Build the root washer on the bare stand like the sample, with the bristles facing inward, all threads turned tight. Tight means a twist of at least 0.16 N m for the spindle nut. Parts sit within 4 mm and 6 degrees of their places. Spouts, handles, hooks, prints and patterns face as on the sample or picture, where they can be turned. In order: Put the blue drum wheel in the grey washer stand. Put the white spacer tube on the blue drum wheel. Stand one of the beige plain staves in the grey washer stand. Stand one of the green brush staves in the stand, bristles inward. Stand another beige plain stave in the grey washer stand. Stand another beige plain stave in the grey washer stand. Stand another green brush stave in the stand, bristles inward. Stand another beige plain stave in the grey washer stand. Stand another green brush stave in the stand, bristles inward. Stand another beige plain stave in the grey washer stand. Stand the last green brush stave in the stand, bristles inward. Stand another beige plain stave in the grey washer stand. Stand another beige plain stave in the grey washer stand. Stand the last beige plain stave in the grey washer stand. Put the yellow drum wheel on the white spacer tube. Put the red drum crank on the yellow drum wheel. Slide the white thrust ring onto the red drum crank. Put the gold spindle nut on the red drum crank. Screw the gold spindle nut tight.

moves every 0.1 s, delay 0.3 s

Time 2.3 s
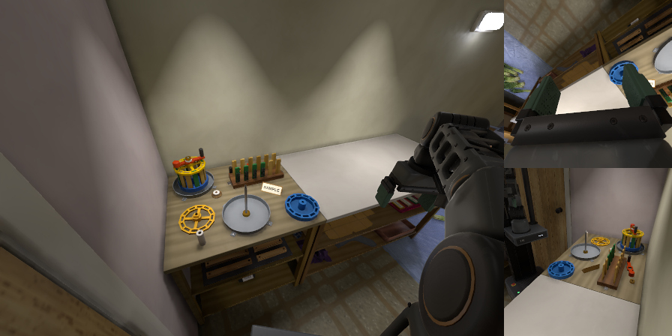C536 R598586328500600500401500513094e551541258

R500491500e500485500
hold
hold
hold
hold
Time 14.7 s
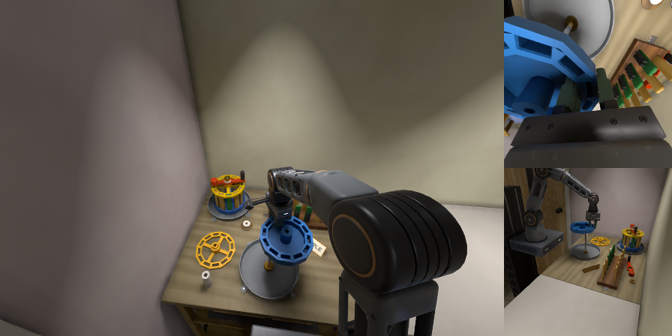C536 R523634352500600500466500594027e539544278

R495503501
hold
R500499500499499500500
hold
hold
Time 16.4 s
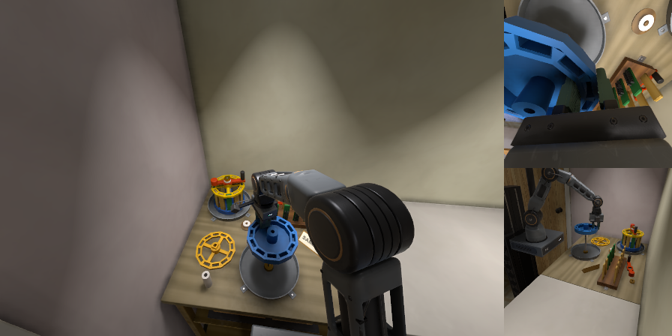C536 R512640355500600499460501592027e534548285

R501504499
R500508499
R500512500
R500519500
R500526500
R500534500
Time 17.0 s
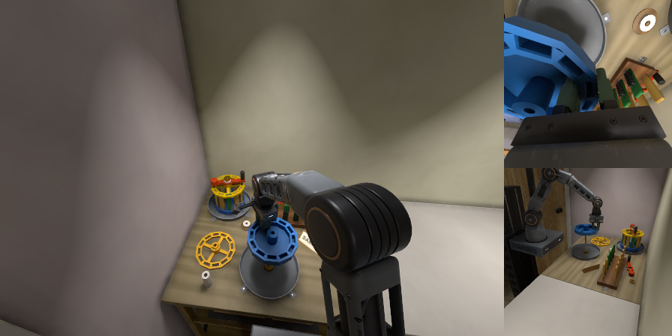C536 R512642355500600499460501592027e534549286

R500539499
R501542500
R501542500
R501541500
R500540500
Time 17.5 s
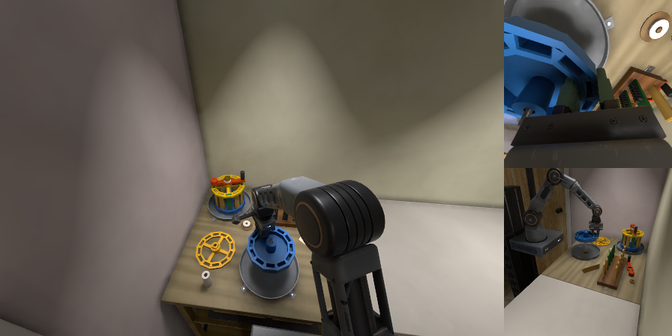C536 R511657355500600499460501592027e531553293

R500535500
R500528500
R500517500
R501510500500500500512
hold
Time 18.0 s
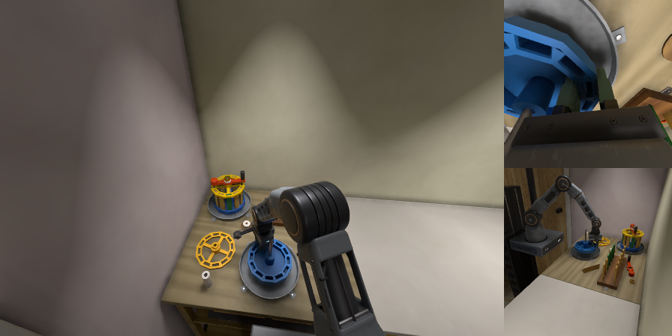C536 R512679355500600499460501592027e528563304

hold
R500500500
hold
hold
hold
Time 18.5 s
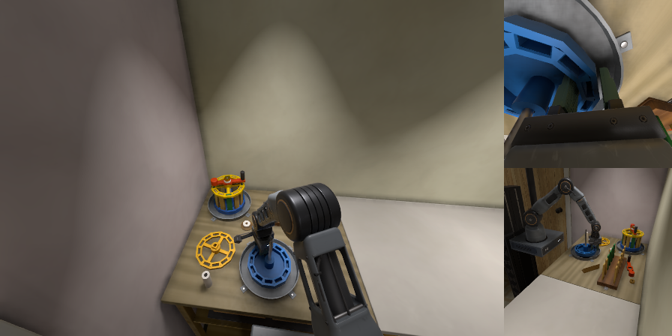C536 R512684355500600500460500592039e527567307

R500494500
R500487500
R500476499
R500467499
R500457500
R500450500
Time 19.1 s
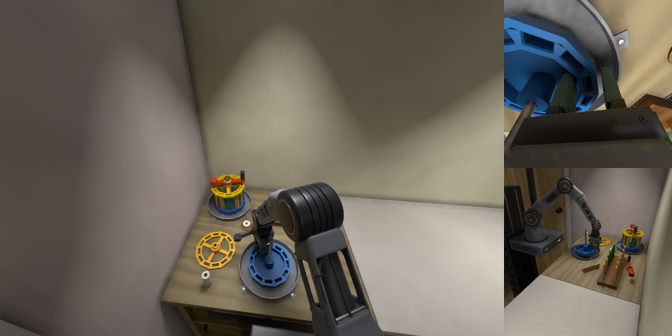C536 R512681355500600499460501592039e527565306

R500447500
R499448499499500500510
R494453496498499502500
R487462492498498504500
R477475486497497507500
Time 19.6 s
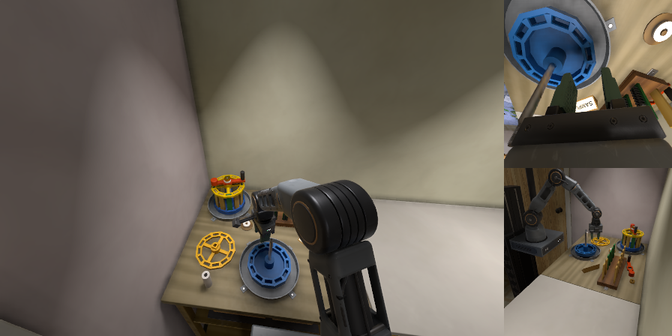C536 R511657355500600500460501592039e531554294

R468488481495496510500
R460502476493495513500
R456511473492495514500
R455518472492495514500
R455521472492494514500
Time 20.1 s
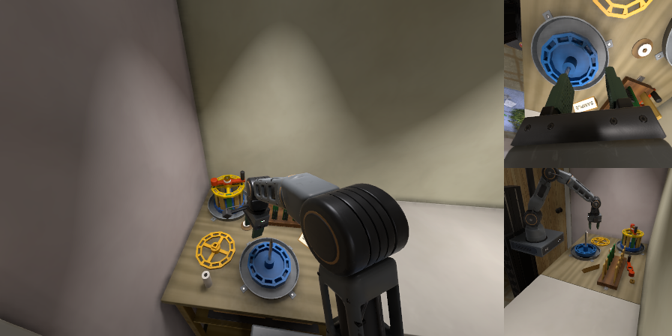C536 R500643349489599493456501590049e532548285

R456522473492494514500
R456522473492494514500
R457522473492495513500
R459522474492495513500
R465520478493496511500
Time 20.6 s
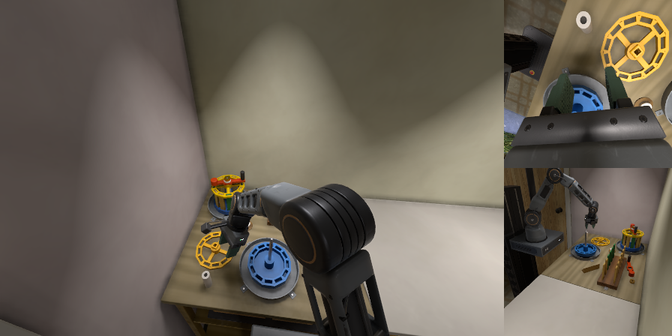C536 R477652334467592477446501584049e526551287

R472518482494497509500
R482513488496498506500
R490509494498499503500
R496504498
hold
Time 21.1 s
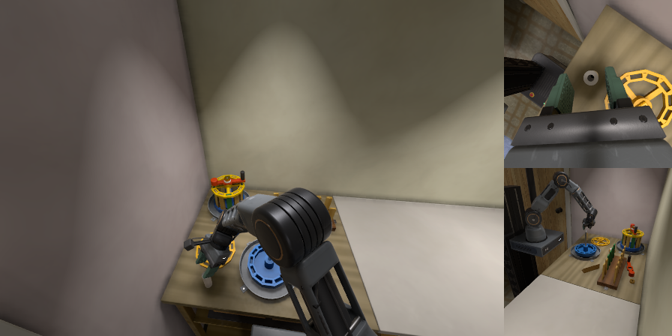C536 R459662323453580464440501580049e516559293

hold
hold
R501504500
R501509500500499501500
R501516500
R501520501
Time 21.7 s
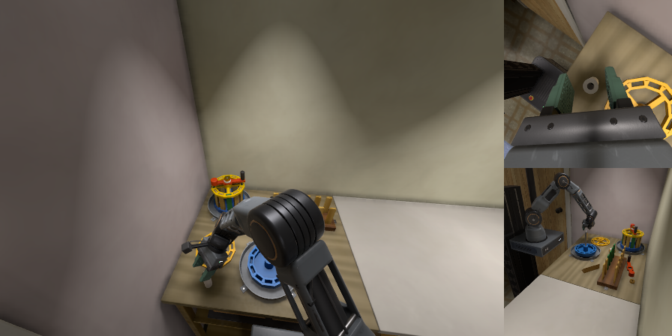C536 R457664322452579463439500580049e514561294

R501518500
R501512500
R500506500
hold
hold
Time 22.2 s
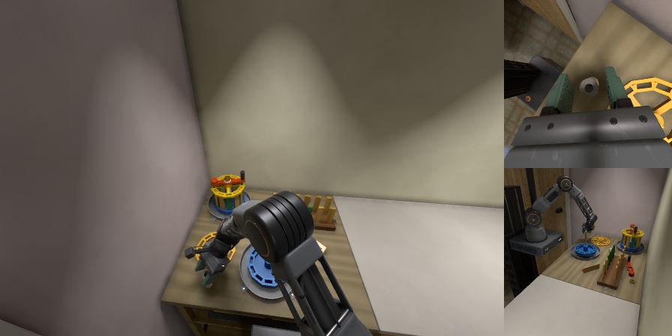C536 R458672322451579462439500579049e512565297

R501500500500500500460
R501500500500500500460
R500500500500500500460
hold
R500500500500500500460
hold
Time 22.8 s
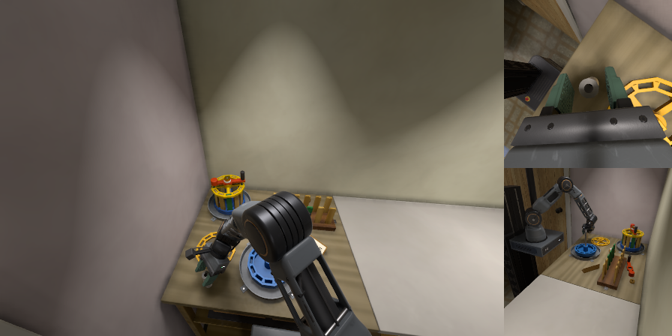C536 R458673322451579462439500579045e511566298

hold
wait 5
R502496501500501500500
R505490501500503500500
R511482503500506500500
R516476506500509500500
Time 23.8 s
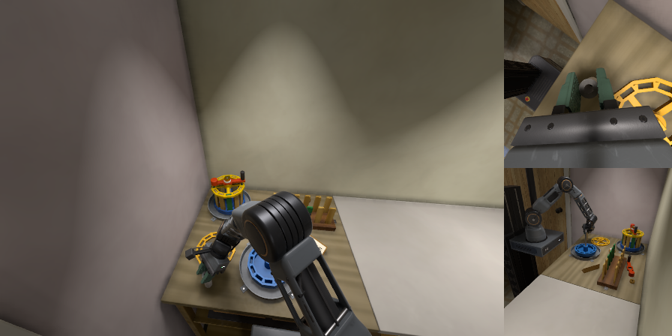C536 R458673322451579462439500579027e511566298

R523469508500513500500
R529465509500516500500
R532462510500518500500
R533463510500518500500
R533463511499518499500
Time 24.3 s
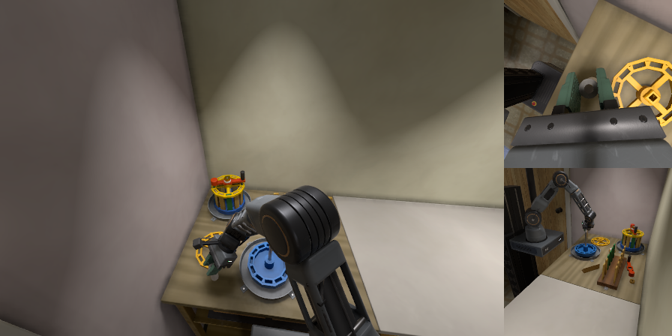C536 R466661324446579471453500588027e519558293

R533463511499518499500
R533463511500519500500
R534463511500519500500
R534463511500518500500
R534463511500518500500
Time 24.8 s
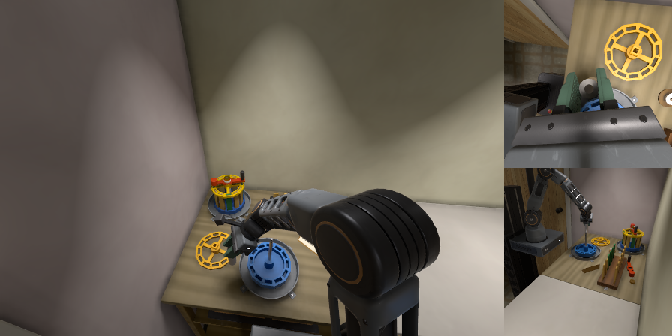C536 R483641330439579490484500599027e534545278

R533467511500518500500
R533473511500519499500
R533481511500518499500
R532489511500517500500
R527497509500515500500
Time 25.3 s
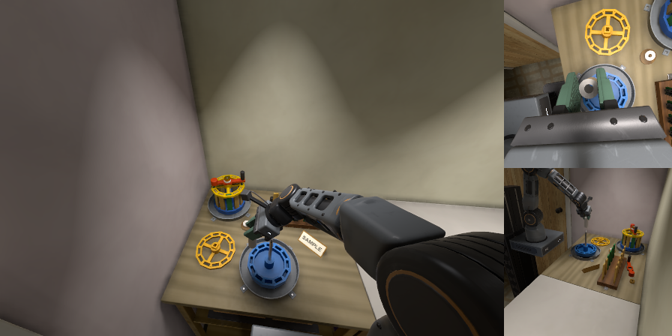C536 R501623336439579511518500598027e543540260

R521503507500511500500
R514505504500507500500
R508505503500504500500
hold
hold
